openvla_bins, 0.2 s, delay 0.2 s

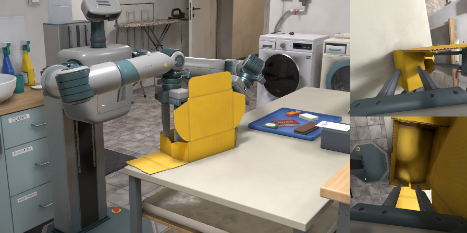R -11 64 1554, 1 96 27, 63 21 -74, 49. L 170 17 1693, -51 82 -25, -54 -53 -66, 62. Base. Camera 570, 0 -96 -28

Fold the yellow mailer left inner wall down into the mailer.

128 128 128 128 128 128 99 121 137 126 137 140 104 89 128 128 128
